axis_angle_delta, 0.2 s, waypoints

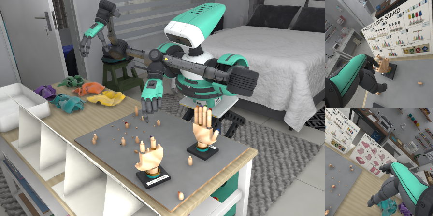R 462 -302 1193, 0 -1 -100, 100 0 0, 96, tips 15 -12 123, 21 106 124, 4 106 125, -13 107 122, -28 104 102. L 534 146 1030, 2 1 -100, -84 -54 -2, 38, tips 15 -10 125, 15 -82 125, 6 -44 74, -10 -40 66, -21 -40 60. Base. Camera 1127 875 1512, -60 -67 -44, -72 69 -6

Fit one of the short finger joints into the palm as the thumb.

right position: 0.0 -0.1 0.0; rotation: 1.00 -0.06 0.04 0.4
left position: -2.0 -5.0 0.1; rotation: -0.14 0.39 0.91 3.2; gripper: 2.3; thumb: 0.0 -1.1 0.0; index: 0.0 1.1 0.0; middle: 0.0 0.0 0.0; little: 0.0 0.0 0.0
base: 0.0 0.0 0.0
